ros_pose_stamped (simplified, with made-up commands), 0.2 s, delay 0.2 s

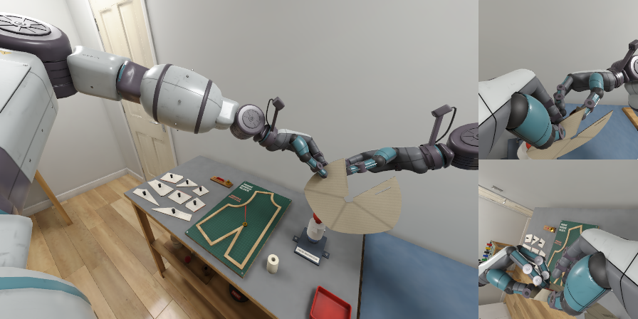R 698 37 400, -73 65 -21, 64 53 -56, 26, tips 21 34 154, 30 79 154, 6 80 154. L 664 88 399, -16 -82 -55, -99 10 13, 0, tips 19 -47 153, 25 -64 155, 6 -63 152. Base. Camera 200 52 649, 72 50 -48, 57 -82 0
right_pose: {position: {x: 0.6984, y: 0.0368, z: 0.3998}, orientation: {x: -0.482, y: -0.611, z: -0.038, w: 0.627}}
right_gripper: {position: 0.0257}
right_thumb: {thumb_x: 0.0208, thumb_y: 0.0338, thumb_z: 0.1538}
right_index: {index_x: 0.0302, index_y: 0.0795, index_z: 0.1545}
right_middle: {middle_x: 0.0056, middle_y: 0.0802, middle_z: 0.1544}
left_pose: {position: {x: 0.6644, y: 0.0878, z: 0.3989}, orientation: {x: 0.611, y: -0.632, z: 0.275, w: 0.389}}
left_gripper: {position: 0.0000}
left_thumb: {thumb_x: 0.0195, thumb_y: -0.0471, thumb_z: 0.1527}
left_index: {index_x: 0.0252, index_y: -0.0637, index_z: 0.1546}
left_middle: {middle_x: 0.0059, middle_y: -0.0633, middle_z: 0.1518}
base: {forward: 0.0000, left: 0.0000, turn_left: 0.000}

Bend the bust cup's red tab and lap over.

right_pose: {position: {x: 0.7079, y: -0.0107, z: 0.4122}, orientation: {x: -0.524, y: -0.608, z: -0.081, w: 0.591}}
right_gripper: {position: 0.0183}
right_thumb: {thumb_x: 0.0216, thumb_y: 0.0388, thumb_z: 0.1523}
right_middle: {middle_x: 0.0056, middle_y: 0.0804, middle_z: 0.1544}
left_pose: {position: {x: 0.6640, y: 0.0862, z: 0.3994}, orientation: {x: 0.609, y: -0.633, z: 0.275, w: 0.390}}
left_gripper: {position: 0.0003}
left_thumb: {thumb_x: 0.0232, thumb_y: -0.0676, thumb_z: 0.1455}
left_index: {index_x: 0.0283, index_y: -0.0451, index_z: 0.1468}
left_middle: {middle_x: 0.0059, middle_y: -0.0613, middle_z: 0.1518}
base: {forward: 0.0001, left: 0.0002, turn_left: 0.000}
